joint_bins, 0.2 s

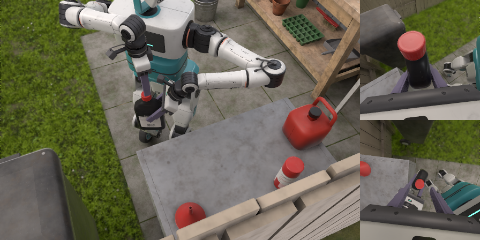R joints 126 -9 -85 66 -56 102 128, 356 115 287, 0 0 -100, -73 -68 0, 70. L joints 102 74 -99 139 -82 51 -6, 354 121 106, 21 -58 -78, -94 -35 1, 55. Torso joints 370. Camera 948 532 1121, -50 -23 -83, -39 92 -2

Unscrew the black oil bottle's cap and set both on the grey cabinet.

121 130 123 141 124 118 133 139 128 128 128 128 128 128 128 89 128
